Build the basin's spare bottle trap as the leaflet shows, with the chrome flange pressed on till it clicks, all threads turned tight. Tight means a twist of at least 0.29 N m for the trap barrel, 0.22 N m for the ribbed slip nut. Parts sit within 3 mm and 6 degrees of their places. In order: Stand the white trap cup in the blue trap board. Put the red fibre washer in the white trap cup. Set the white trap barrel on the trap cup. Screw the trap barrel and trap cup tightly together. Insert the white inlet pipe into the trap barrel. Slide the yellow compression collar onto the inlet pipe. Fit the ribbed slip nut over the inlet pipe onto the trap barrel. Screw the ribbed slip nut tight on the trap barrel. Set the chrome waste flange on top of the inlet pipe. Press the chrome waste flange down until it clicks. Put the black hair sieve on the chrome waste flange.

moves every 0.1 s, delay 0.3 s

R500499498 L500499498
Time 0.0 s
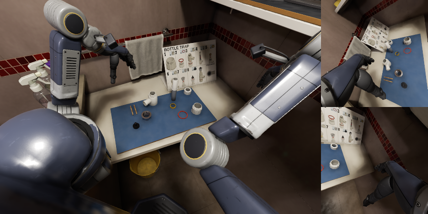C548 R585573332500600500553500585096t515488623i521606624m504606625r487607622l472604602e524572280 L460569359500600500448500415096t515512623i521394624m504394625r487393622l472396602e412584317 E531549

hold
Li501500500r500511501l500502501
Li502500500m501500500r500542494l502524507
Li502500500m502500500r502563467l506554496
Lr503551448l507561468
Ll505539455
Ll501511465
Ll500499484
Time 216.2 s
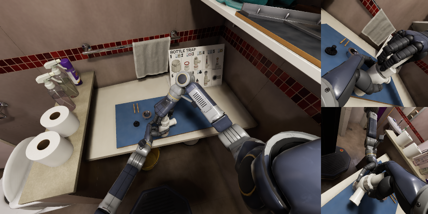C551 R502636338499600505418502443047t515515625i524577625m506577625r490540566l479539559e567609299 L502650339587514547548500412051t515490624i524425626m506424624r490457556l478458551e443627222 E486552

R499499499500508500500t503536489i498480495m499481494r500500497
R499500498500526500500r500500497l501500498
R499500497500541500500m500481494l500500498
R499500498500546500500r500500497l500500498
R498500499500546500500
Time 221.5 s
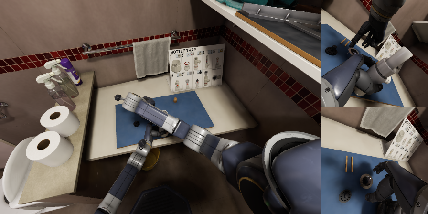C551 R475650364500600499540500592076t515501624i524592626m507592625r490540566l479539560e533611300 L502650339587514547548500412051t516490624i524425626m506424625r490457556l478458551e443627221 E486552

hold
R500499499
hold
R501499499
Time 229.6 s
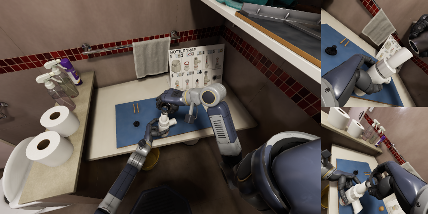C551 R502612338479596517414474544032t515521623i524569625m506569625r490543556l478542551e565622273 L501650339587514547548500412051t515490624i524425626m506424625r490457556l478458551e443627222 E486552

R498503499
R496501500
R496500501
R496500501499500499500
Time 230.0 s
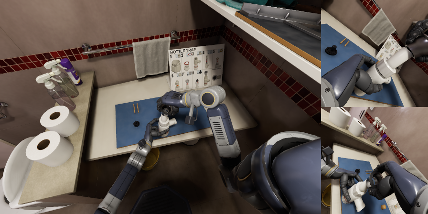C551 R503616338480597516414475544032t515521624i524569625m506568625r490543556l478542551e564623270 L501650339587514547548500412051t515490624i524425626m506424625r490457556l478458551e443627222 E486552

R497500500497499495500
R498502500496499491500
R498502500495500489500
R498502499495500490500
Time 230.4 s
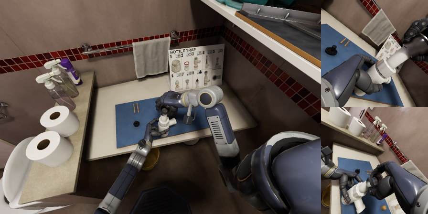C551 R502616339481597515414476544033t515521624i524569625m506568625r490543556l478542551e564623272 L501650339587514547548500412051t515490624i524425626m506424625r490457556l478458551e443627222 E486552

R499505499497500494500
R500507498
hold
hold
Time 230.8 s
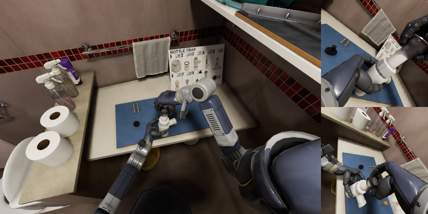C551 R501618339495600507411492545033t515521624i524569625m506568625r490543556l478542551e567618283 L502650339587514547548500412051t515490624i524425626m506424625r490457556l478458551e443627222 E486552

hold
Rt502519496i498488497m499490496
R500499499t500506499i499496499m500496499
Rt500499500i500501500m500501500
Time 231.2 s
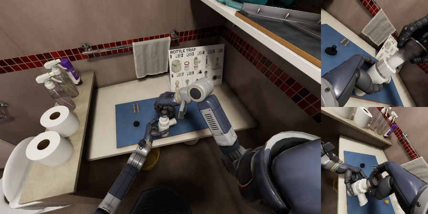C551 R501619339497600507411494545033t515521624i524569625m506568625r490543556l478542551e567619282 L501650339587514547548500412051t515490624i524425626m506424625r490457556l478458551e443627222 E486552

R500498499t500498500i500502500m501502500
R500494499499500499500t500498500i500503500m500503500
R499488499t500497500i500504500m500504500
R499481499497500499500t500488500i500514500m500514500r500498503l500498504
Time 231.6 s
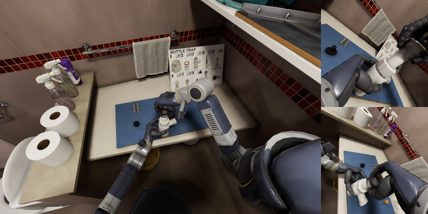C551 R502619339497600507411494545036t515519624i524571625m506570625r490543556l478542551e567619282 L502650339587514547548500412051t515490624i524425626m506424625r490457556l478458551e443627222 E486552

R499476498496500498500t501483500i500518500m500518500r500497504l500499503
R499479499497500498500r500499504l501498506
R499485499497500499500t500494501i500506500r500499503l500500503
R500492499t500500501l500500503
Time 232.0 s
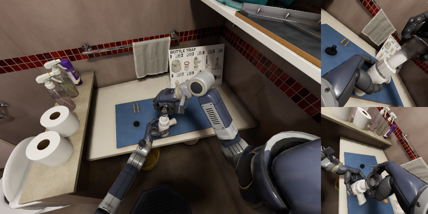C551 R502613339498600503411497545054t514511624i524581625m507580625r490542558l478541553e568615288 L501650339587514547548500412051t515490624i524425626m506424625r490457556l478458551e443627222 E486552

R500497498r500500502l500500502
Rt500502500r500500502
Rr500500502
Rr500500502l501500501
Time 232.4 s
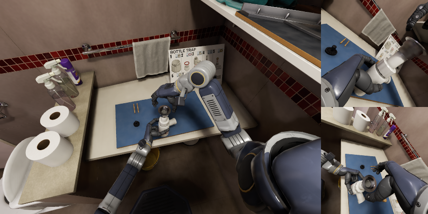C551 R502608338500600500411500545073t515502625i524591625m506590625r490540562l478540557e569610296 L502650339587514547548500412051t515490624i524425626m506424625r490457556l478458551e443627222 E486552

Rt517508501i500509498m500504501r500500502
Rt545533494i501525492m500517501r500498516l501498505
Rt555558477i502537485m499540494r497523549l497506528
Rt536575460i502536481m498548485r491575550l488539544
Rt498571455i502527481m498538482r493604513l478576525
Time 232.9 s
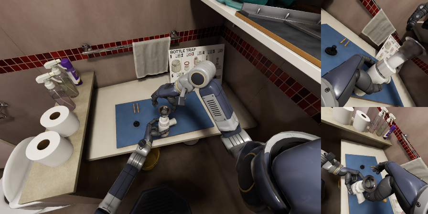C551 R501608338500600500411500545072t518505625i524592625m506591625r490540564l479540559e569610296 L502650339587514547548500412051t515490624i524425626m506424625r490457556l478458551e443627222 E486552

Rt484545470i501514487l484575498
Rt485521485i501508491m499510491r500536479l494543484
Rt493507495m500507492r500509492l500515488
R499501499501500501500t495503499i500502498r500503497l501505495 Lt504462491i498519495
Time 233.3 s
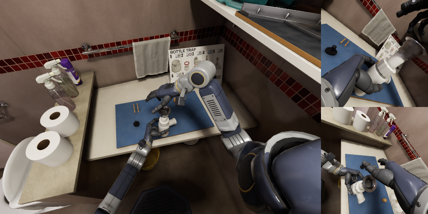C551 R501608338500600500411500545042t574582589i526636605m505641613r483608620l464575605e569610296 L502650339587514547548500412051t515490624i524425626m506424625r490457556l478458551e443627222 E486552

R496510497503500505500t496501501e501511482
R492519495506500511500t498500501m500501499
R490526494508500516500l500501499
R488529493509499518500
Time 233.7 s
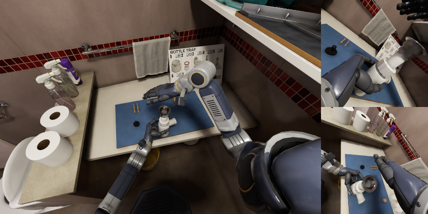C551 R501608338499600500411499545029t558604574i527643597m504652603r483644598l459621587e569611295 L502650339587514547548500412051t515490624i524425626m506424625r490457556l478458551e443627222 E486552

R487528494509500518500
R488525495509500516500
R491522495507500512500
R494519496505500509500
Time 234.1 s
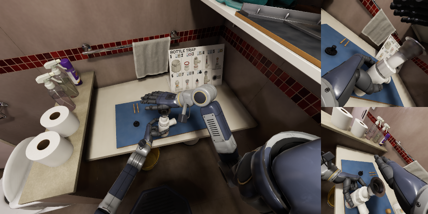C551 R496619337477597511413475543030t556604575i527643597m504653602r483645597l460623585e562624271 L501650339587514547548500412051t515490624i524425625m506424624r490457556l478458551e443627222 E486552

R497516498
R499514499
R501512499
R501511498
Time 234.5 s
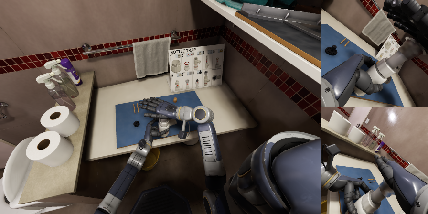C551 R492629336459589521421454540030t556604575i527643597m504653602r483645597l460623585e544627249 L502650339587514547548500412051t515490624i523425625m506424624r490457556l478458551e443627222 E486552

R499513499
R499514500
hold
hold
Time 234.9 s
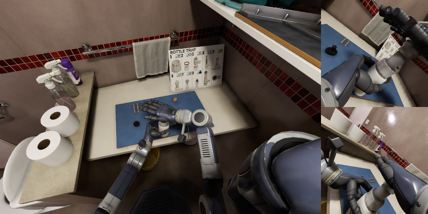C551 R492633336459588523421453539030t556604575i527643597m504653602r483645597l460623585e542627247 L501650340587514547548500412051t515490624i523425625m506424624r490457556l478458551e443627222 E486552

R498509499
R498504499
R499497500
R499489500
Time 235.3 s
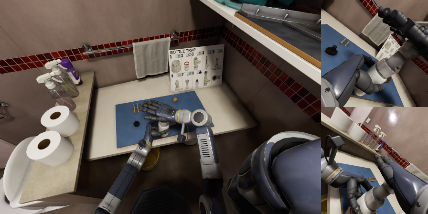C551 R492633336460589523420454539030t556604575i527643597m504653602r483645597l460623585e542627247 L501650340587514547548500412051t515490624i523425625m506424624r490457556l478458551e443627223 E486552

R501482500498500499500
R504478500496500494500 Lt502462491i498518496m500518494
R508476501494500489500
R510475503492500486500e548487560
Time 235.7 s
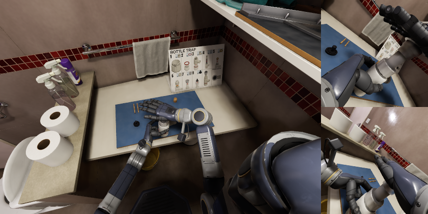C551 R492631336459589521420454539030t556604575i527643597m504653602r483645597l460623585e544627248 L501650339587514547548500412051t516490624i523425625m506424624r490457556l478458551e443627222 E486552

R512472504491500483500e546476572
R512470504491500482500
R510471504492500484500
R508477502494500487500
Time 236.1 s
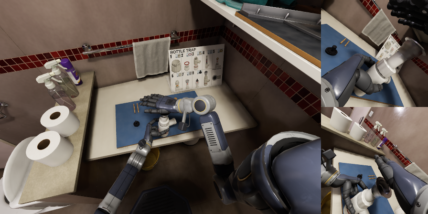C551 R495620337474596513414471543030t556604575i527643597m504653602r483645597l460623585e560625267 L501650339587514547548500412051t515490624i523425625m506424624r490457556l478458551e443627222 E486552

R504486500497500493500
R501495499499500498500
hold
hold
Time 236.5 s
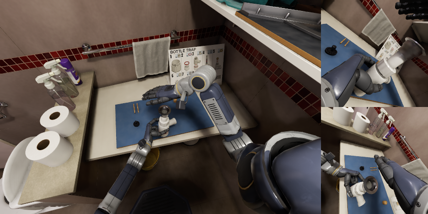C551 R501609338498600501410498544030t556604575i527643597m504653602r483645597l460623585e570611294 L502650339587514547548500412051t515490624i523425625m506424624r490457556l478458551e443627221 E486552

hold
Rt510493504i499495505m500498503r500498502
Rt523468520i498484516m501487512r500480515l501492508
Rt514438538i498474521m501474519r504428519l506459520
Rt480415545i498474519m502461519r507402485l515425502
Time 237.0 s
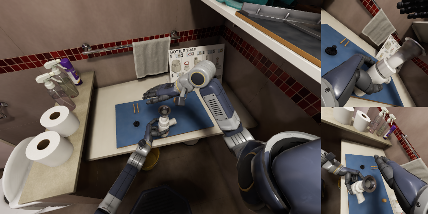C551 R501608338500600500410500544030t556603575i527643597m504653602r483645597l460623585e571609296 L502650339587514547548500412051t515490624i523425625m506424624r490457556l478458551e443627221 E486552

Rt442414530i499481511m501466511r506424455l517428468
Rt446444512i499487506r504467451l505458458
Rt467470499r501495475l506490471
Rt489489497l504500493
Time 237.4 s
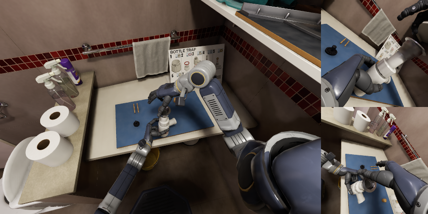C551 R501608338500600500410500544071t563531619i524616620m506619623r488555604l473562599e571609296 L502650339587514547548500412051t515490624i523425625m506424624r490457556l478458551e443627222 E486552

Rt495495499l502501497
Rl501501498
hold
R500500499t499503501i500495502m500496501
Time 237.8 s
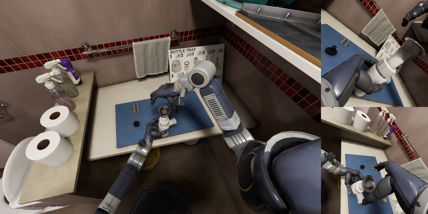C551 R501608338500600500410500544096t518489623i524606624m506606625r490540567l478538562e571609296 L502650339587514547548500412051t515490624i523425625m506424624r490457556l478458551e443627222 E486552

R500503499t500511502i500484502m500488501
R500508500t500513501i500484501m500487500
R500512500t500512501m500489500
R499515499t500501500i500503500m500499500
R500514499t500511501i500497501m500494500r500500498l501500498
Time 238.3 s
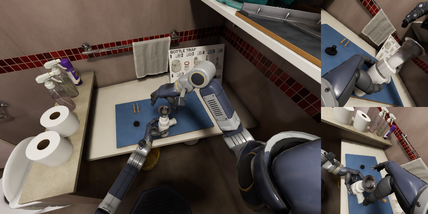C551 R502608338500600500410500544094t515491624i524600626m506602626r490540566l478539560e571610296 L502650339587514547548500412051t515490624i523425625m506424624r490457556l478458551e443627222 E486552

R500511499t500502500i500498500m500497500r500500499l501500500
R499507499t500501499i500498499r500500501
Ri500503499r500500501l500500501
Rt500509500i500497500m500494499r500500499l500500499
